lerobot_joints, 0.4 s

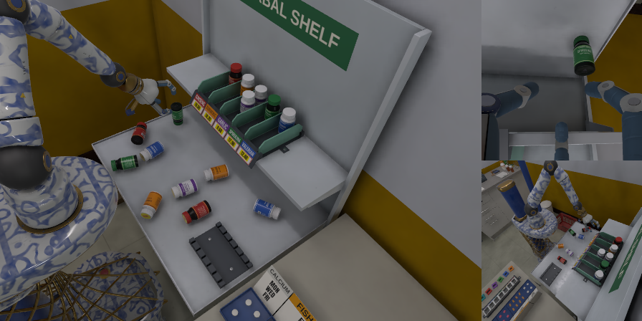R joints -67 39 -34 122 19 -10 -41, 525 258 923, 65 9 -75, 27 90 34, 64, tips 0 -40 147, 35 20 147, -35 20 147. Torso joints 569. Base. Camera 142 -658 1728, 42 50 -76, 81 -59 5
{"j1.pos": -67.1, "j2.pos": 38.6, "j3.pos": -34.3, "j4.pos": 122.1, "j5.pos": 19.4, "j6.pos": -10.2, "j7.pos": -41.3, "grip.pos": 45, "thumb_x.pos": 0.0, "thumb_y.pos": -40.1, "thumb_z.pos": 146.9, "index_x.pos": 34.9, "index_y.pos": 20.4, "index_z.pos": 147.0, "middle_x.pos": -34.8, "middle_y.pos": 20.0, "middle_z.pos": 146.6, "t1.pos": 569.0, "forward.pos": 0.0, "left.pos": 0.0, "turn_left.pos": 0.0}

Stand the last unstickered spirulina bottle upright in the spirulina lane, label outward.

{"j1.pos": -66.2, "j2.pos": 47.6, "j3.pos": -29.9, "j4.pos": 113.6, "j5.pos": 20.4, "j6.pos": -9.8, "j7.pos": -39.3, "grip.pos": 46, "thumb_x.pos": 0.0, "thumb_y.pos": -40.0, "thumb_z.pos": 147.1, "index_x.pos": 35.1, "index_y.pos": 20.6, "index_z.pos": 147.1, "middle_x.pos": -35.1, "middle_y.pos": 20.2, "middle_z.pos": 146.3, "t1.pos": 569.1, "forward.pos": 0.2, "left.pos": 0.1, "turn_left.pos": 0.0}
